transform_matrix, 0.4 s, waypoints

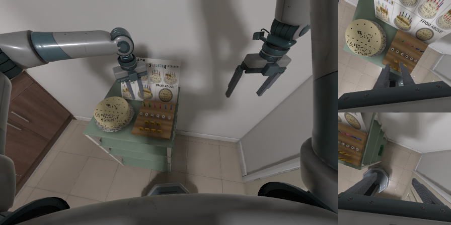R 491 -347 333, -1 0 -100, 0 -100 0, 128. L 584 131 254, 0 0 -100, 39 -92 0, 34. Base. Camera 130 -4 715, 59 -4 -81, -6 -100 0
right matrix: 1.000 -0.003 -0.006 0.491 -0.003 -1.000 0.001 -0.347 -0.006 -0.001 -1.000 0.333; gripper: 0.128
left matrix: 0.921 0.390 -0.002 0.584 0.390 -0.921 -0.002 0.131 -0.003 0.001 -1.000 0.254; gripper: 0.034
base: 0.000 0.000 0.000

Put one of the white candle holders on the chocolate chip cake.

right matrix: 1.000 -0.003 -0.005 0.491 -0.003 -1.000 0.001 -0.347 -0.005 -0.001 -1.000 0.333
left matrix: 0.638 0.770 -0.003 0.607 0.770 -0.638 -0.004 0.157 -0.005 0.000 -1.000 0.212
